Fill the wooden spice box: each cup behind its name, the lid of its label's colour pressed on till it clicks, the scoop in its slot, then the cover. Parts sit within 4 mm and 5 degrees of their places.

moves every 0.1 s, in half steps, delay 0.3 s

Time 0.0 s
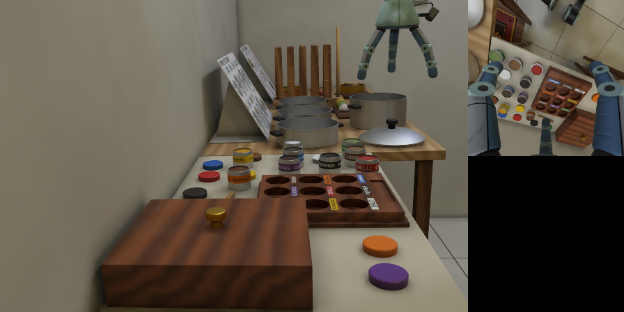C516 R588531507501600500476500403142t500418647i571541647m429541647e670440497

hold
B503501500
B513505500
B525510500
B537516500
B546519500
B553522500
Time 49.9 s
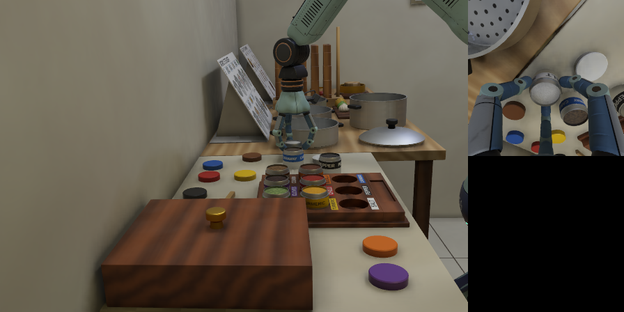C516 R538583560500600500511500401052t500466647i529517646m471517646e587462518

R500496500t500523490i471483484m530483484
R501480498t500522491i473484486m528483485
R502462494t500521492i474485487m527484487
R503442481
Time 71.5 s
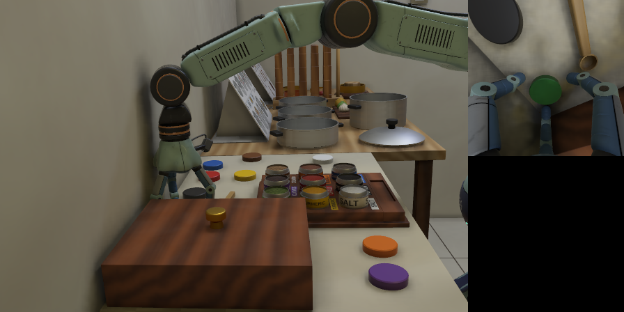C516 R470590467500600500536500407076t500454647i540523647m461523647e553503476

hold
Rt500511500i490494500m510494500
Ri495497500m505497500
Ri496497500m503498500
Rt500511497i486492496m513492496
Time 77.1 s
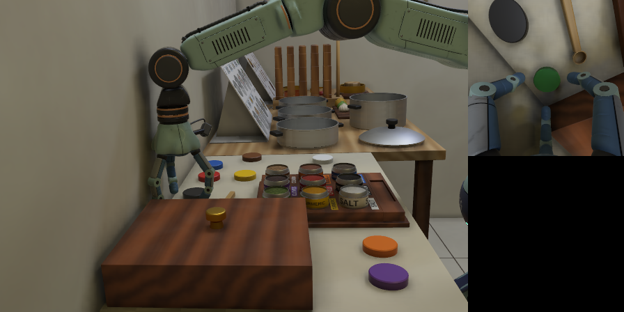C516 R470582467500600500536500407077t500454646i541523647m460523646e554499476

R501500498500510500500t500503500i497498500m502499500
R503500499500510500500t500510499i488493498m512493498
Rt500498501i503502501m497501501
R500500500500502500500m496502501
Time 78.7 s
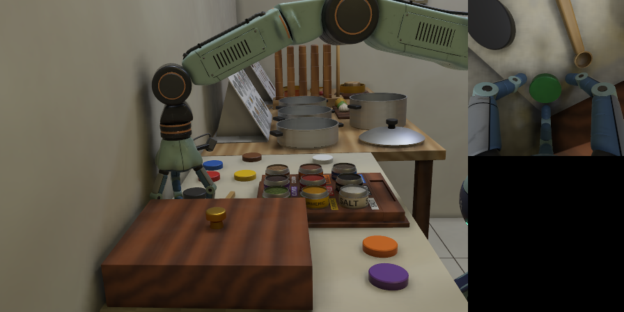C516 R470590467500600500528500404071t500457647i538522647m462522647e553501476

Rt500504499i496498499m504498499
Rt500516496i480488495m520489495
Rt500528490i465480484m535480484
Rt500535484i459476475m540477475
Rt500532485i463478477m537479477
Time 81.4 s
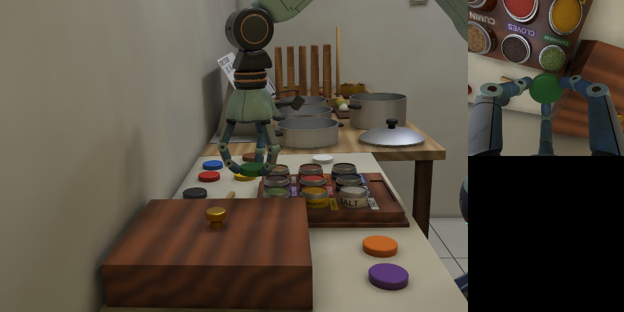C516 R507567461499600500459500409048t500467645i528516645m473516645e580459477

R516516498
R503512499
R500506500498500499500
hold
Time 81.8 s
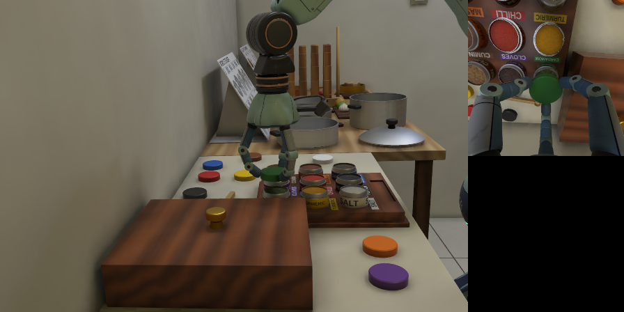C516 R516569459500600501445500417048t500467645i528516645m473516645e585455477

hold
R500512500t500528488i467479480m532480481
R500524500t500530486i465478477m535479478
R500526500t500531486i464478477
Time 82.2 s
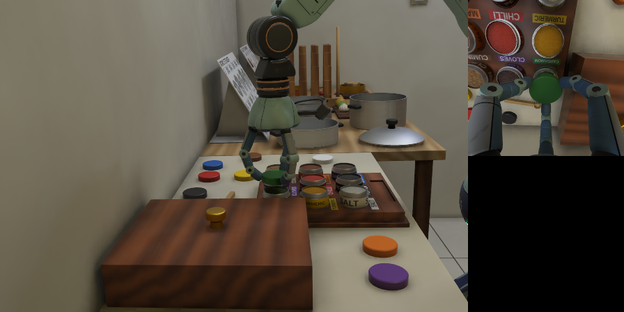C516 R516571459500600500444500417048t500467645i528516645m473516645e584456477

R500524500m535478477
R500524500
R500522500
R500522500
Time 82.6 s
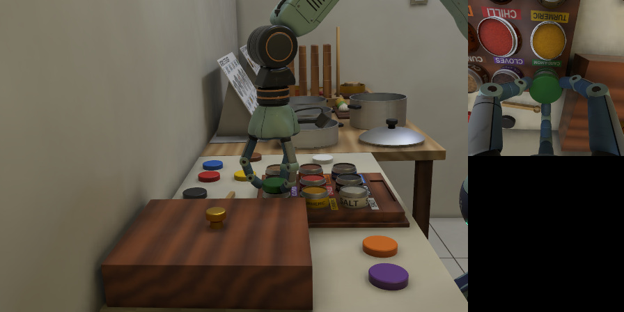C516 R516575459500600500444500417048t500468645i528516645m473516645e582457477

R500528500
R500526500i463478477m536480477
R501520498
R501508498
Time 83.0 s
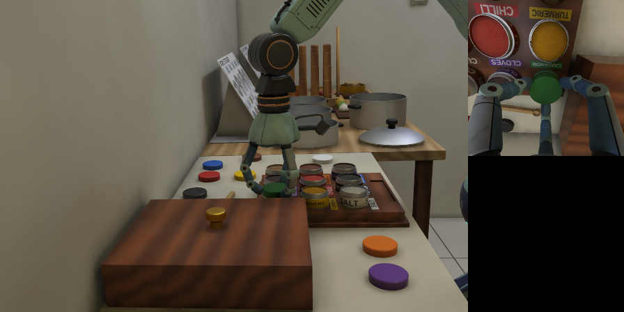C516 R516578459500600500444500417048t500467645i528516645m473515644e581459476

R500496500
R500486500
R502480501
R501484498
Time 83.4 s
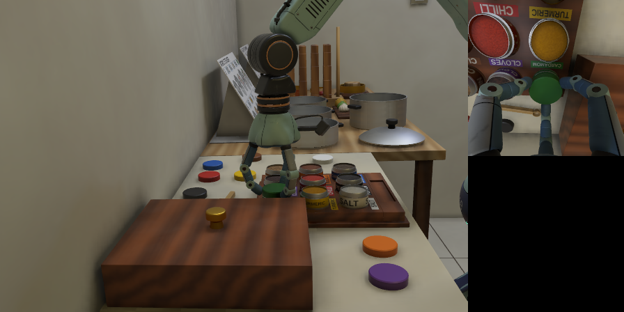C516 R516578459500600500444500417048t500467645i527517645m473515644e580459476

R500492500
hold
R500498500
hold
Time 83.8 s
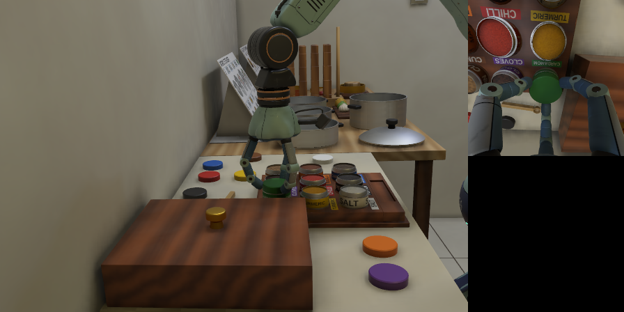C516 R516575459500600500445500417048t500467645i527516645m474516644e582457476

hold
R500510500t500530486i464479478m534479479
R500518500t500522491i473484486m526484487
R500516500t500508498i490494497m510494497
Rt500499500i501500500m500501500
R500502500t500497500i503501500m498502500
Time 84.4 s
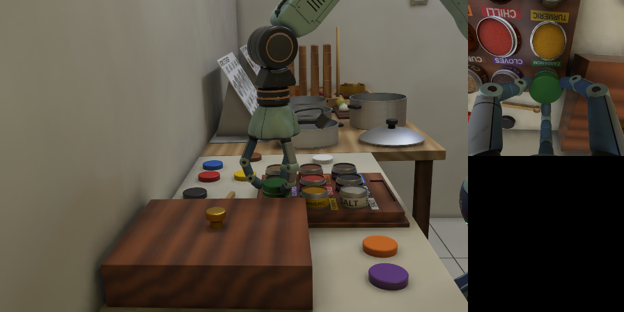C516 R516576459500600500445500417048t500467645i527516645m473515644e582457476

hold
hold
hold
hold
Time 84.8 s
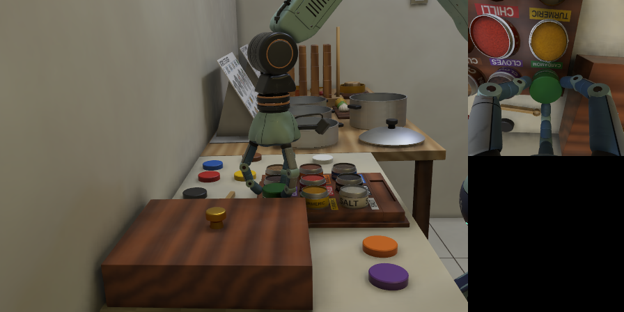C516 R516578459500600500444500417053t500465645i530518645m471517645e581458476

R502486497t500495501i505503501m495503501
R507470490t500494501i506503501m494503501
R518462469m494503501
R531464444
R542476425i502501500
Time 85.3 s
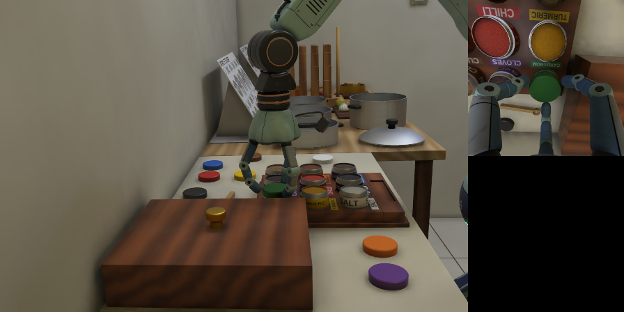C516 R516577459500600500445500417057t500463645i531519645m469518645e581458476

R549490410t500499500
R551496407m499501500
R552498405
R551500407
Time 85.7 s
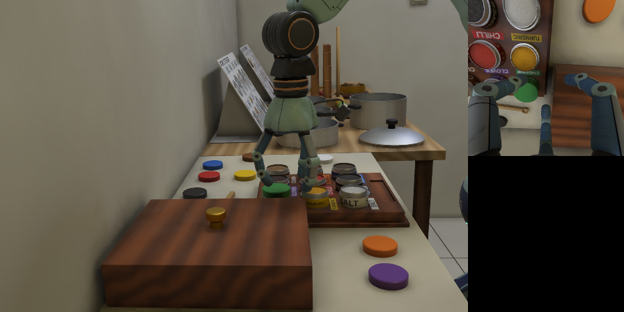C516 R524569445500600500444500417068t500458646i536521646m464521646e587453473

R550504408
R552508408
R551512409
R548522412
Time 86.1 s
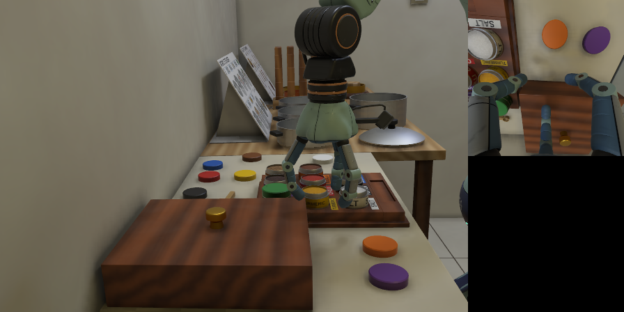C516 R534569427499600501444500417069t500457646i537521646m463521646e591452465

R544532417
R532542440
R520548465
R509536487
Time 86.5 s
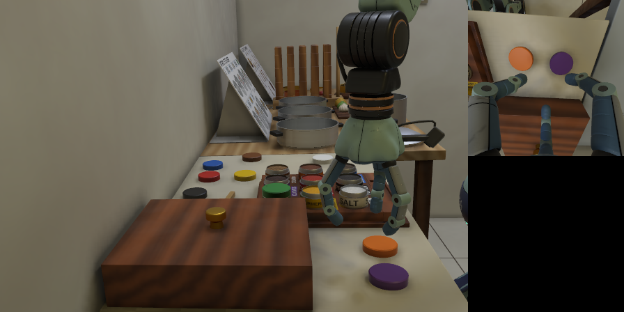C516 R546573405500600501444500417070t500457646i537521646m463522646e592454456

R502520497
hold
hold
hold
